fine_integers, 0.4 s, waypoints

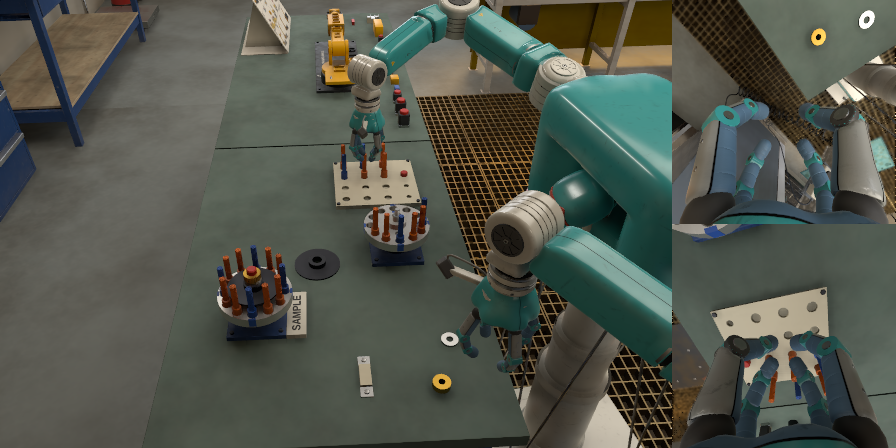R 430 -424 144, -1 1 -100, 42 -91 -2, 21, tips 0 -17 123, 17 0 123, 0 17 123, -17 0 123. L 421 295 259, 1 0 -100, 0 -100 0, 45, tips 0 29 123, 29 0 123, 0 -29 123, -29 0 123. Base. Camera 722 765 890, -14 -77 -62, -98 19 -2
43007,-42442,14404,-30551,-6664,56,2086,0,-1719,12320,1732,0,12319,0,1707,12329,-1737,0,12287,42060,29543,25910,31375,-13,161,4476,0,2894,12321,2922,0,12303,0,-2922,12304,-2921,0,12304,0,0,0

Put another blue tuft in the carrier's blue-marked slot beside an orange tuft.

46522,-51965,9858,-30345,-7722,19,2092,0,-1721,12316,1743,0,12316,0,1718,12326,-1749,0,12284,42038,29538,25900,31379,-14,153,4499,0,2965,12367,2942,0,12362,0,-2941,12362,-2941,0,12362,-4,-1,0
